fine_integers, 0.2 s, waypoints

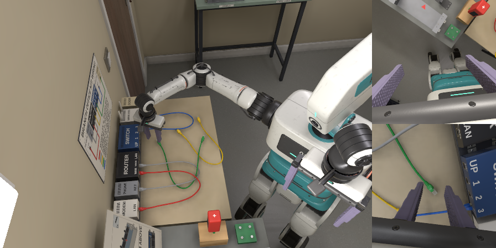R 334 -594 972, -4 -2 -100, 38 -93 0, 44. L 361 90 1378, 0 0 -100, 0 -100 0, 128. Base. Camera 764 76 2075, -42 -44 -79, -69 73 -4
33437,-59436,97221,30719,6052,-710,4423,36142,9037,137751,31411,-7,-1,12800,0,0,0

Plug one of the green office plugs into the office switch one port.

33396,-59463,97323,31452,-469,-124,4423,36110,9009,137747,31409,-15,-7,12800,14,-12,4
